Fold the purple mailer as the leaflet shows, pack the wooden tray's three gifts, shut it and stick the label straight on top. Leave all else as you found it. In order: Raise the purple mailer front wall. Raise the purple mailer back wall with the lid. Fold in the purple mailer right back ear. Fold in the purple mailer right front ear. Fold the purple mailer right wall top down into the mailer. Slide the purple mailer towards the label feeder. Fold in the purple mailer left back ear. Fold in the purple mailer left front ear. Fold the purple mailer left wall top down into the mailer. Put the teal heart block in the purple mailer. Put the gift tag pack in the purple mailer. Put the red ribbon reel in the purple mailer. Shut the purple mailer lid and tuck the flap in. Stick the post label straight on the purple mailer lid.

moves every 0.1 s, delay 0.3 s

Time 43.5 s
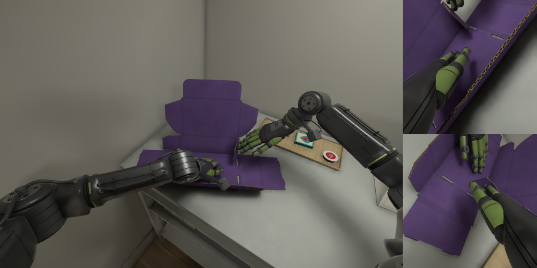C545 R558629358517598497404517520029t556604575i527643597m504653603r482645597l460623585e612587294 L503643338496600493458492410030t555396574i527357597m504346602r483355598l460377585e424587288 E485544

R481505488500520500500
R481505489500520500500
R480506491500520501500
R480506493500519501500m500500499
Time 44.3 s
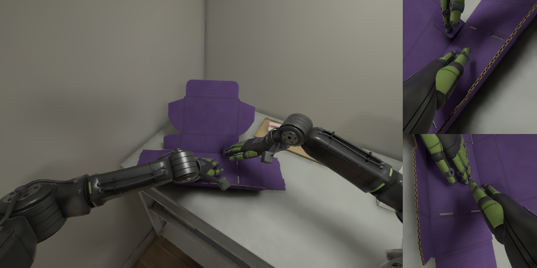C545 R541633347512599488431516571029t556604575i527643597m505653602r482645597l460623585e611593291 L503643338496600493458491410030t555396574i527357597m504347602r483355598l460377585e424587288 E485544

R511497504499489499500
R522494507499479499500m500499501
R526493510500475500500m500499500
R527494512500474501500m500499501
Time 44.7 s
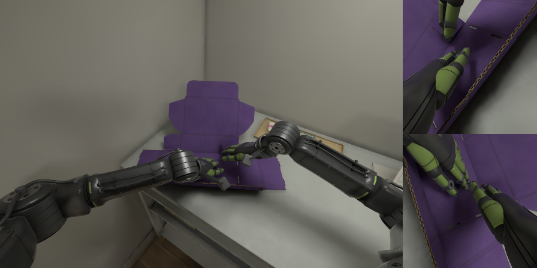C545 R538635345511599487439517577030t556604575i527643597m505655600r482645597l460623585e610594291 L503643338496600493458491410030t555396574i527357597m504346602r483355598l460377585e425587288 E485544

R526496514500473500500
R524497516500473500500m500499502
R525498518500474499500
R527499519500475499500
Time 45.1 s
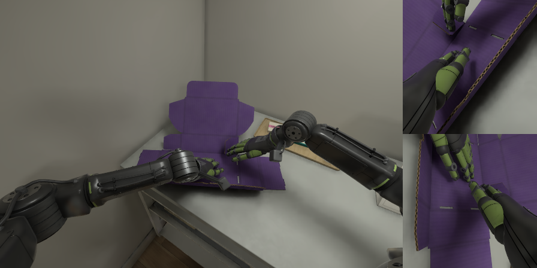C545 R549632350514599491415517549030t556604575i527643597m505654601r482645597l460623585e615587291 L503643338496600493458491410030t555396574i527357597m504347602r483355598l460377585e424587288 E485544

R529499516500481499500m499500499
R530498510500488499500
R527498490500494499500m500501499 Lm506523518
R522497469
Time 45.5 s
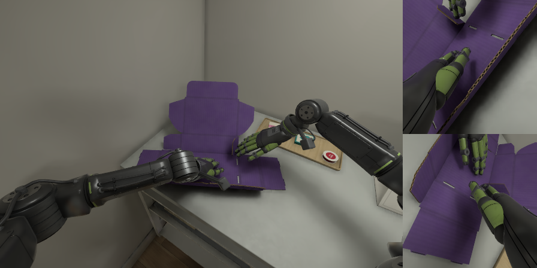C545 R561631358517599498402517514029t556604575i527643597m505653603r482645597l460623585e612586295 L503643338496600493458492410030t555396574i527357597m504347602r483355598l460377585e424587288 E485544

R511484462500500500500
R501471463
R495472461499500499500
R493482457499500497500
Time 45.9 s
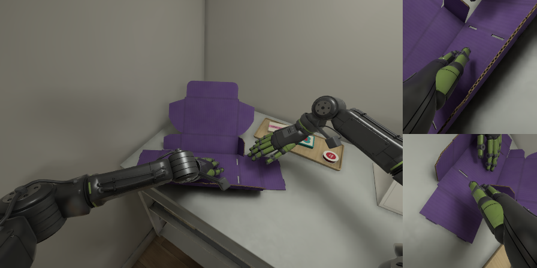C545 R572630351517598499402517507030t556604575i527643597m504654602r482645597l460623585e622577285 L503643338496600493458492410029t555396574i527357597m504347602r483355598l460377585e424587288 E485544

R491493453499500496500
R491501452499500496500 Lm507523519
R493511456499500496500
R495520464499501497500 Lm507523520
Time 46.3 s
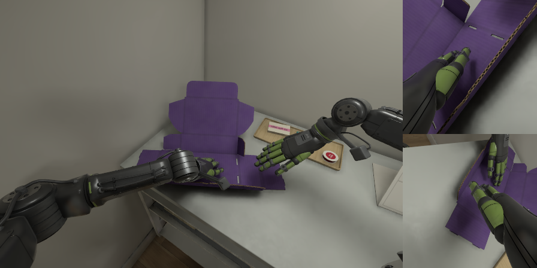C545 R571620333520598500402520507030t556604575i527643597m505654602r482645597l460623585e629549276 L503643338496600492458491410030t555396574i527357597m504347601r483355598l460377585e424587288 E485544

R497534482
R499541500 Lm506525521
R503524516 Lm506525521
R505501525500499501500
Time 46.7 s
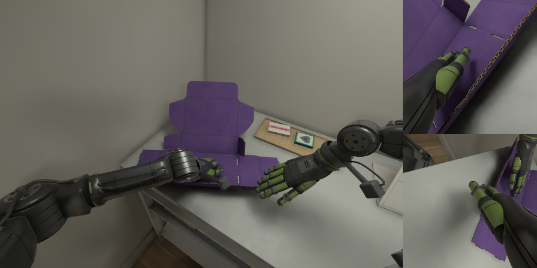C545 R569626315526597499404526507030t556604575i527643597m505654602r482645597l460623585e628537275 L503643338496600492458491410030t555396574i527357597m505346601r483355598l460377585e425587289 E485544

R501491529500500502500r500501499
R496491529500500504500
R491492528501500505500r499500500
R486494528501500504500r498498501
